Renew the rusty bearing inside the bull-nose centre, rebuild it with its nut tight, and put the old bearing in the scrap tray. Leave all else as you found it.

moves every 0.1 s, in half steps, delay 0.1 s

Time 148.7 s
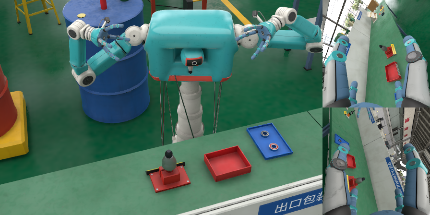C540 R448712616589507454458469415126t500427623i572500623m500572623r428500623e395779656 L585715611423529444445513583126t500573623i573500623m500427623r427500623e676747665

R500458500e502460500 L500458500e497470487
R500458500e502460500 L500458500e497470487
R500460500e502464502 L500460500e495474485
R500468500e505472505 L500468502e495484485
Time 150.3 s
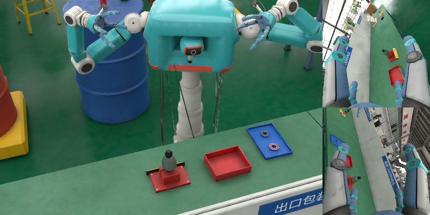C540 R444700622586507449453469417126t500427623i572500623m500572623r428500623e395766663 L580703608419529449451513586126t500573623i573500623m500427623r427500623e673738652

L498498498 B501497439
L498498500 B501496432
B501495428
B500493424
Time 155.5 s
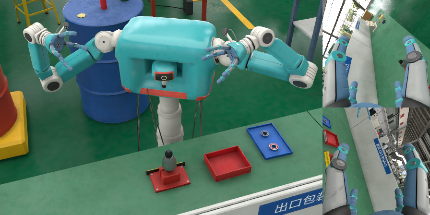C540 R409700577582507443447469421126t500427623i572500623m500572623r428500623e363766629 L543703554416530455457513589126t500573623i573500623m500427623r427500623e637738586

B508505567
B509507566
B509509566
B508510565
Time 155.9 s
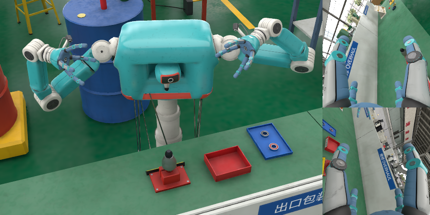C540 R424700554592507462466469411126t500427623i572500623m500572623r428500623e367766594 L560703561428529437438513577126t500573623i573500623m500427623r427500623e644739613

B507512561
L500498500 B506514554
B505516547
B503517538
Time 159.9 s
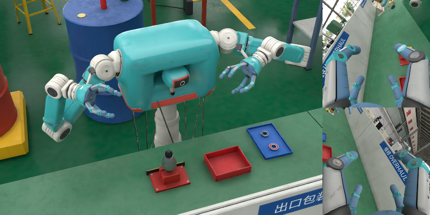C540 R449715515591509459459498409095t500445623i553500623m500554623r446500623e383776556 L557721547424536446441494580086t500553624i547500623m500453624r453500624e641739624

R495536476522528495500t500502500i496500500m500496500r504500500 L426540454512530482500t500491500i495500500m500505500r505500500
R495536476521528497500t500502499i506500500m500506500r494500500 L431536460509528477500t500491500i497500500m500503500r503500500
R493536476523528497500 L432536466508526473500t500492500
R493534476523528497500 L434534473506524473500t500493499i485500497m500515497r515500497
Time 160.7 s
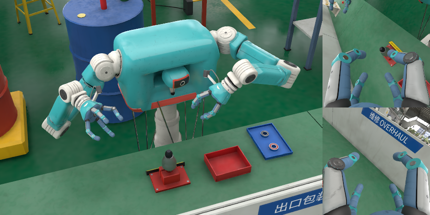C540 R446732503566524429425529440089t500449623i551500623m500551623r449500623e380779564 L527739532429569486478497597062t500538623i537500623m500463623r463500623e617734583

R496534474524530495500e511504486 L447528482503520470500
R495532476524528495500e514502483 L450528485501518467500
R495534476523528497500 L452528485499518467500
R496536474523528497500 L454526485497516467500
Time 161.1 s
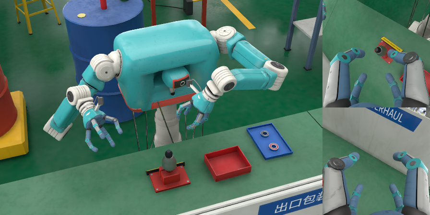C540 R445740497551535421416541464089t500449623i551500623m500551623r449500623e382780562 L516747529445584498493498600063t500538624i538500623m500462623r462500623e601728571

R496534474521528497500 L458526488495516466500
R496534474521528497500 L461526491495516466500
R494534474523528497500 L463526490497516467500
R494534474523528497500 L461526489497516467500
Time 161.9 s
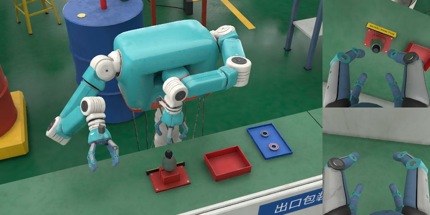C540 R442758485518561423415549518089t500449623i551500623m500551623r449500623e388776552 L500760523494600501518500598063t500538624i538500623m500462623r462500623e565716563

R496534474521528497500e491462477 L490544498
R497530477521526497500e501470476 L496534501500502498500
R498522483515518497500e502478482 L500518502
R496514489511512498500e500486490
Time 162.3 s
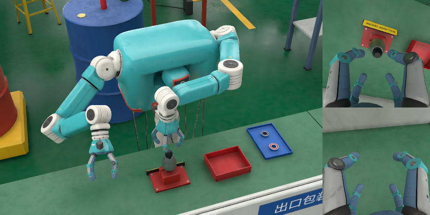C540 R440765479505572431422546543089t500449623i551500623m500551623r449500623e386768546 L498770523500600501521500598063t500538624i538500623m500462623r462500623e558719563

R497504495504506499500e501492494
L500498502
hold
R500496502
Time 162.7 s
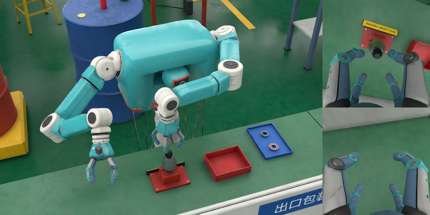C540 R440767478503575433424545547089t500449623i551500623m500551623r449500623e386766545 L498770523500600500521500598063t500538624i538500623m500462623r462500623e558720563

hold
hold
R500496502 L500494502
R500494502
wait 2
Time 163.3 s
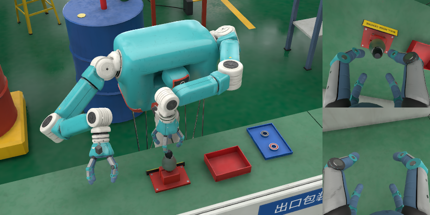C540 R440767478503574433424545547089t500449623i551500623m500551623r449500623e386766545 L498770523500600500521500598063t500538624i538500623m500462623r462500623e558720563

R500498502
hold
L501506504t500494500i495500500m500505500r505500500
L501522506
L501538504t500494500i495500500m500505500r505500500
L501552504t500494500i495500500m500505500r505500500
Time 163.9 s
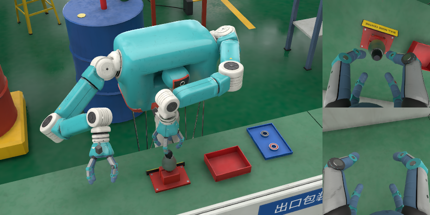C540 R440767478503574433424545547089t500449623i551500623m500551623r449500623e386766545 L498773523500600500521500598055t500534624i535500623m500465623r465500623e559721563

L501554504t500494500i495500500m500505500r505500500
L502540502t500494500i495500500m500505500r505500500
L500522502t500494500i495500500m500505500r505500500
L500508502t500494500i495500500m500505500r505500500
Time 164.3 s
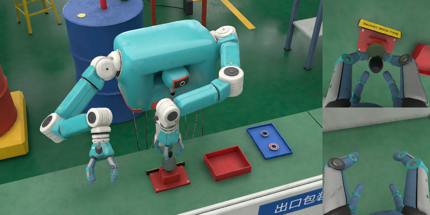C540 R440767478503574433424545547089t500449623i551500623m500551623r449500623e386766545 L499783524500600500521500598043t500527624i530500623m500470623r470500623e560727563

Lt500494500i495500500m500505500r505500500
L500498502498502500500t500494500i495500500m500505500r505500500
L500498502500504500500t500494500i495500500m500505500r505500500
Lt500494500i495500500m500505500r505500500
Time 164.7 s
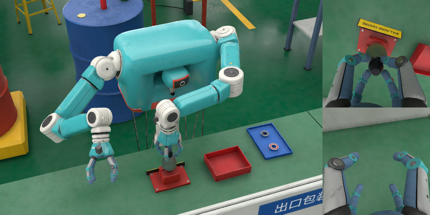C540 R440767478503574433424545547089t500449623i551500623m500551623r449500623e386766545 L499784524500600500522500597031t500520624i524500623m500476623r476500623e560728563

L498496500500502500500t500499499i495500500m500505500r505500500
Li495500500m500505500r505500500
L500498500498502500500i494500500m500500499r506500500
Lt500490496i490500496m500510496r510500496
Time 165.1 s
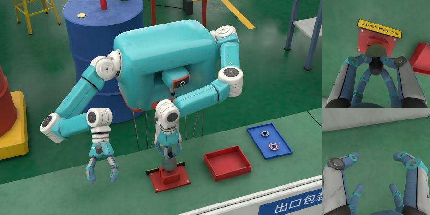C540 R440767478503574433424545547089t500449623i551500623m500551623r449500623e386766545 L499784524500600500524500597027t500520624i520500624m500479624r480500624e559728563

Lt500477488i473500483m500527483r527500483
Lt500468478i460500466m500540468r539500467
Lt500466475i458500461m500542463r541500462
L500496500500494500500i459500462
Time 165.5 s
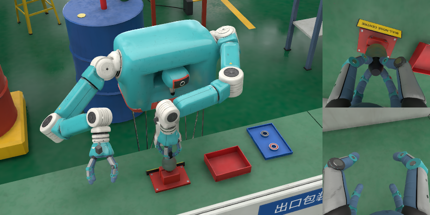C540 R440767478503574433424545547089t500449623i551500623m500551623r449500623e386766545 L499785524500600500524500597023t500517623i518500623m500481622r482500623e560728563

L500496502500482500500i459500463m500541464
L500496502500466500500m500541465r540500464
L500494500500450500500
L500494500500430500500
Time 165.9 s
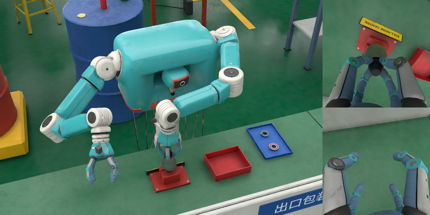C540 R440767478503574433424545547089t500449623i551500623m500551623r449500623e386766545 L499785524500600500506500600023t500517623i518500623m500481622r482500622e560728563

L500494500500408500500
L500494500500396500500
L500494500500390500500
L500494500500392500500
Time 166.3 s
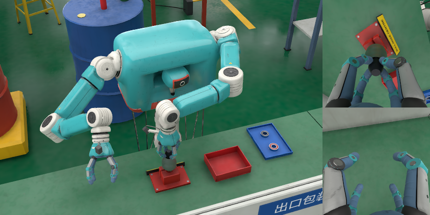C540 R440767478503574433424545547089t500449623i551500623m500551623r449500623e386766545 L498784524500600500441500581023t500517623i518500623m500481622r482500622e559727563

L502494500500392500500
L502494502500392498500
L502494502500392498500
L502494502500392500500e504504501
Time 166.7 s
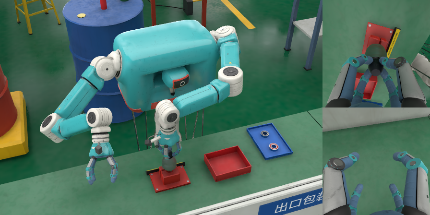C540 R440767478503574433424545547089t500449623i551500623m500551623r449500623e386766545 L498784524500600500401500513023t500517623i518500623m500481622r482500622e559727563

L502494502500392500500
L502494502500394500500
L502494502500392498500
L502494502500392498500
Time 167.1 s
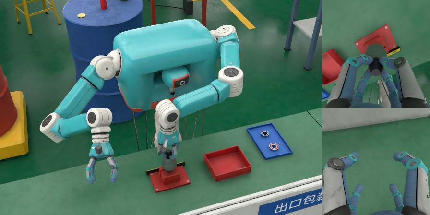C540 R440767478503574433424545547089t500449623i551500623m500551623r449500623e386765545 L498784524500600500423500436023t500517623i518500623m500481622r482500622e560727563

L501494504500394500500
L501494504500394500500
L501494504502392500500
L501494504502392500500
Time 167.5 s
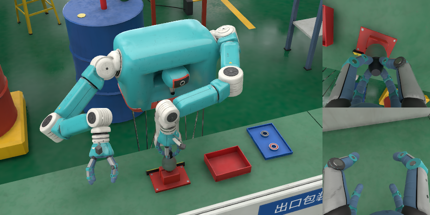C540 R440767478503574433424545547089t500449623i551500623m500551623r449500623e386765545 L498784523500600500493500400023t500517623i518500623m500481622r482500622e559727563

L501494504500392500500
L499494504500392500500
L499494504502394500500
L499494504502394500500e500504500
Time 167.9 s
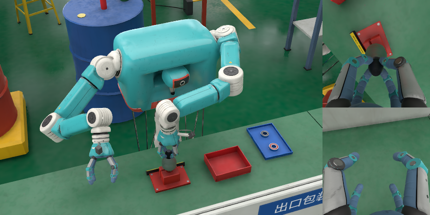C540 R440767478503574433424545547089t500449623i551500623m500551623r449500623e386765545 L499784523500600500568500427023t500517623i518500623m500481622r482500622e560726563

L499494504500394500500
L499492504500392500500
L499494504500392500500
L499494504500416500500
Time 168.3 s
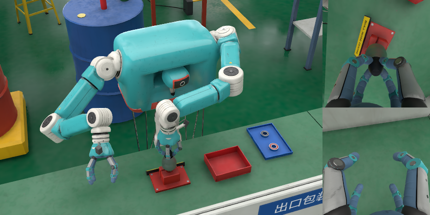C540 R440767478503574433424545547089t500449623i551500623m500551623r449500623e386766545 L499784524500600500600500498023t500517623i518500623m500481622r482500622e560726563

L500494502500460500500
hold
hold
hold
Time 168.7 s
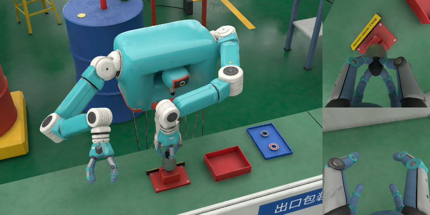C540 R440767478503574433424545547089t500449623i551500623m500551623r449500623e386766545 L499784524500600500597500526023t500517623i518500623m500481622r482500622e559726563

hold
L498492502
L498490502
hold
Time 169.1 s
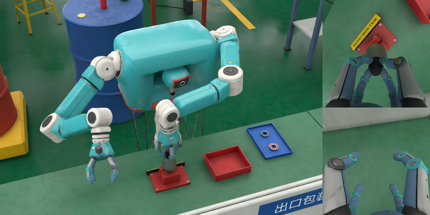C540 R440767478503574433424545547089t500449623i551500623m500551623r449500623e386766545 L499784524500600500597500526023t500517623i518500623m500481622r482500622e559726563

Lt500468476i459501462r540501463
hold
hold
L500492502t500482490i475500484m500524486r525500485
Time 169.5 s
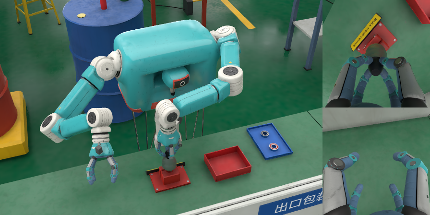C540 R440767478503574433424545547089t500449623i551500623m500551623r449500623e386766545 L499784524500600500597500526023t500517623i518500623m500481622r482500622e559726563

Lt500499500i499500500m500501500r501500500
L500492502500504500500t500502500i501500500m500499500r499500500
L500494502500512500500t500503500i502500500m500498500r498500500
L500496502500546500500t500503499i503500499m500497499r497500499
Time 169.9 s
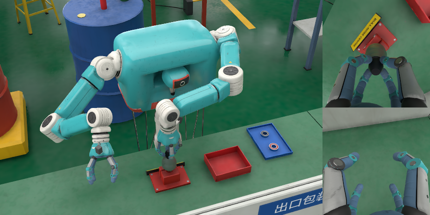C540 R440767478503574433424545547089t500449623i551500623m500551623r449500623e386766545 L499784524500600500597500523028t500520624i521500624m500479623r480500624e559726563

L500496502500584500500t500507499i506500499m500493499r494500499
L500496502500604500500i506500500m500493500r493500500
L499498504500606500500t500505500m500496500r495500500
L500500502500606500500
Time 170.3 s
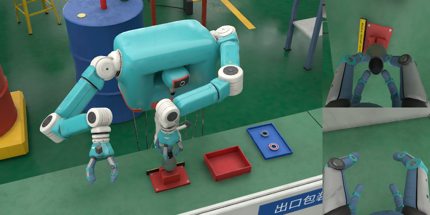C540 R440767478503574433424545547089t500449623i551500623m500551623r449500623e386766545 L499783524500600500592500462040t500526623i526500623m500473622r474500623e559726563

L500498502500606500500i501500500m500500501r499500500
L500498502500606500500
L500498502498608502500
L500498502498608502500
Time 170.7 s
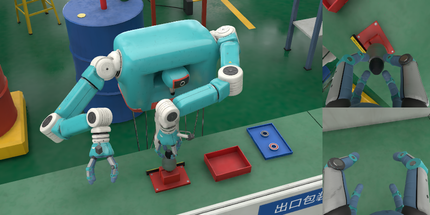C540 R440767478503574433424545547089t500449623i551500623m500551623r449500623e386766545 L499784524500600500537500407041t500527623i527500623m500472623r473500623e559726563

L500496502500606500500
L500496502500606500500
L500498502500606500500
L500498502498606500500
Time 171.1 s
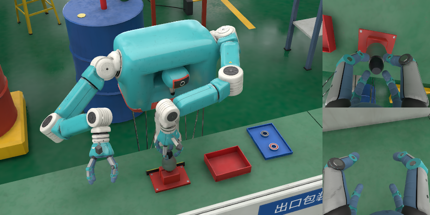C540 R440767478503574433424545547089t500449623i551500623m500551623r449500623e386766545 L499783524500600500458500409041t500527623i527500623m500473623r473500623e560726563

L500498502498606500500
L500496500500608500500
L500496500500608500500
L500498502500606500500
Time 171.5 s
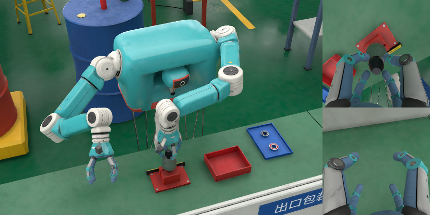C540 R440767478503574433424545547089t500449623i551500623m500551623r449500623e386766545 L499783524500600500406500467041t500527623i527500623m500473623r473500623e559726563

L500498502500604500500e500508500
L500498502500606500500
L500498502500606500500
L500496502500606500500
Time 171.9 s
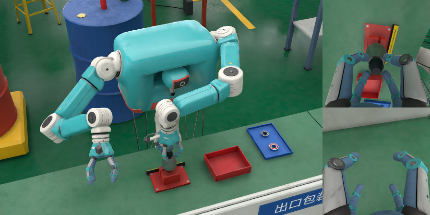C540 R440767478503574433424545547089t500449623i551500623m500551623r449500623e386766545 L499784524500600500411500545041t500527623i527500623m500473623r473500623e559727563

L500496502500606500500
L500498502500608502500
L500498502500608502500
L500498502500606500500
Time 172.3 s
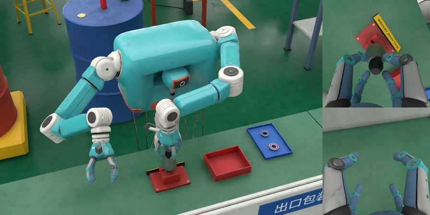C540 R440767478503574433424545547089t500449623i551500623m500551623r449500623e386766544 L499784524500600500471500596041t500527623i527500623m500473623r473500623e560727563

L500496502498598500500
L500496502498562500500
L500498500500520500500
hold
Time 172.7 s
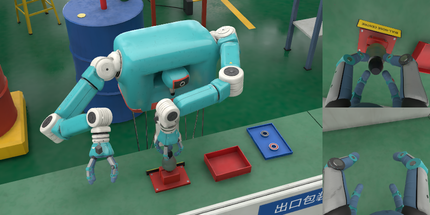C540 R440767478503574433424545547089t500449623i551500623m500551623r449500623e386766544 L499783524500600500527500596041t500527623i527500623m500473623r473500623e560727563

L500498502500500500500
hold
Lt500496500i496500500m500505500r503500500
Li495500500m500506500r504500500
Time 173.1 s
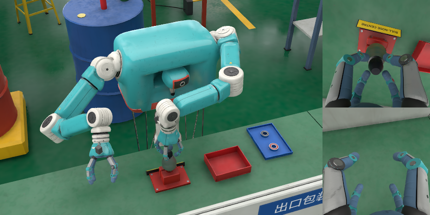C540 R440767478503574433424545547089t500449623i551500623m500551623r449500623e386766544 L499784524500600500527500596041t500527623i527500623m500473623r473500623e560727563

L498496502500498500500t500496500r504500500
Lt500496500i495500500m500506499r504500500
L500498502500498500500t500496500i495500500m500506499r504500500
L500498502500496500500t500496500i495500500m500505500r504500500
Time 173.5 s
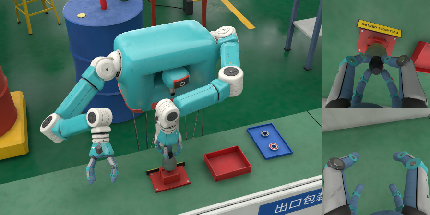C540 R440767478503574433424545547089t500449623i551500623m500551623r449500623e386766544 L498783524500600500526500596030t500522623i522500623m500479623r477500623e560727563

L500498502500488500500t500496500i495500500m500501500r504500500
L500498502500452500500t500501500i500500499m500500499r505500500
L502498502500414500500t500488494i482500490m500519490r517500491
L500498502500398500500t500476485i466500476m500536475r533500477
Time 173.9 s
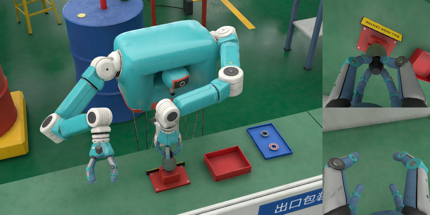C540 R440767478503574433424545547089t500449623i551500623m500551623r449500623e386766544 L499783524500600500501500600028t500520623i520500623m500479623r480500624e560727563

L500496502500394500500t500474484i463500473m500538473r535500474
L500494502500394500500t500477486i467500477m500533477r531500478e498504500
L500494502500396500500i467500478r530500479
L500494502500394500500
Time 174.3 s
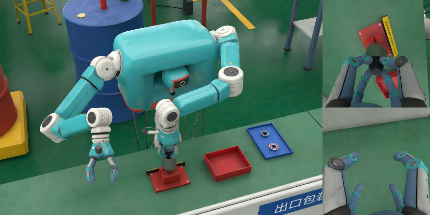C540 R440767478503574433424545547089t500449623i551500623m500551623r449500623e386766545 L498784524500600500429500570023t500518622i518500622m500482622r482500622e560727563

L500494502500394500500
L500494502500394500500
L500494502500392500500
L500494502500392500500
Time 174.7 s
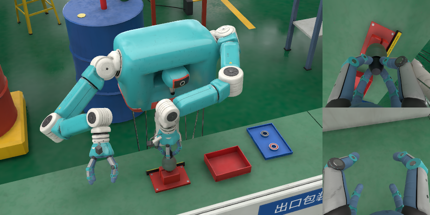C540 R440767478503574433424545547089t500449623i551500623m500551623r449500623e386765545 L498784524500600500400500498023t500518622i518500622m500482622r482500622e559727563

L500494502500394500500
L502494502500394500500
L502494502500394500500
L500494502500396500500t500476485i466500475m500534475r533500476
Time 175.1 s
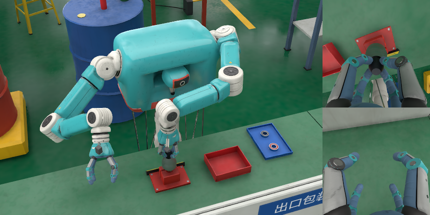C540 R440767478503574433424545547089t500449623i551500623m500551623r449500623e386765545 L498784524500600500432500426023t500518622i518500622m500482622r482500622e559726563

L500494502500394500500t500474482i463500471m500538471r536500472
L500494502500392500500t500478487i468500478m501533478r531500479
L500494502500394500500e500506500
L500494502500394500500
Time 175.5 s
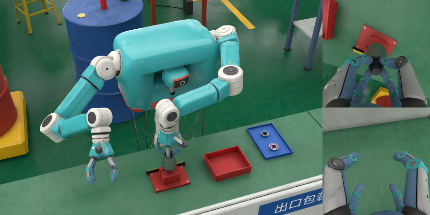C540 R440767478503574433424545547089t500449623i551500623m500551623r449500623e386765545 L498783524500600500506500400023t500518622i518500622m500481622r482500622e559726563

L500494502500394500500
L500494502500394500500
L500494502500394500500
L500494502500394500500
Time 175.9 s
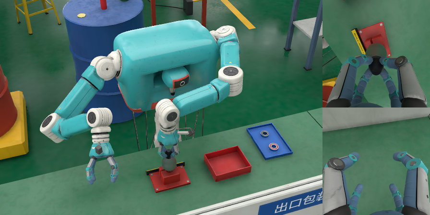C540 R440767478503574433424545547089t500449623i551500623m500551623r449500623e386766545 L499783524500600500575500434023t500518622i518500622m500481622r482500622e559726563

L500494502500394500500
L500494502500394500500
L500494502500400500500
L500494502500438500500
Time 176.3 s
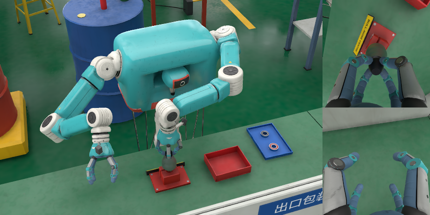C540 R440767478503574433424545547089t500449623i551500623m500551623r449500623e386766545 L499783524500600500600500509023t500518622i518500622m500481622r482500622e559726563

hold
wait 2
Lt500488494i482500491m501518491r517500491
L500496502t500501500i499500500m500501500r501500500
L500496502500504500500t500502500i501500500m500499500r499500500
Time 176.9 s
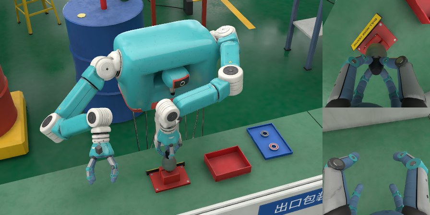C540 R440767478503574433424545547089t500449623i551500623m500551623r449500623e386766545 L499783524500600500597500526024t500519622i519500623m500481623r481500622e559726563

L500496502500512500500t500502500i502500500m500498500r498500500
L500498502500548500500t500503499i503500499m500497499r497500499
L500498502500586500500t500505500i506500500m500494500r494500500
L500498502498602500500t500506500i506500500m500494500
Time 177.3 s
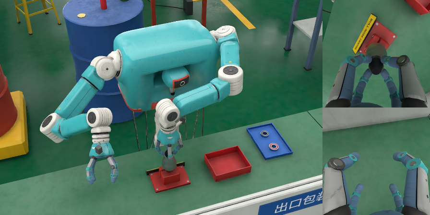C540 R440767478503574433424545547089t500449623i551500623m500551623r449500623e386766545 L499783524500600500600500500030t500522622i522500623m500478623r478500622e559726563

L500498502498604500500t500504501
L500498502500606500500
L500498502500606500500
L500496502500606500500r499500500
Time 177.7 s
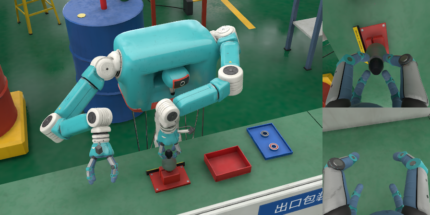C540 R440767478503574433424545547089t500449623i551500623m500551623r449500623e386766545 L499783524500600500570500429040t500527623i527500623m500473623r474500623e559726563

L500496502500606500500
L500498502500606500500
L500498502500606500500
L500498502500604502500
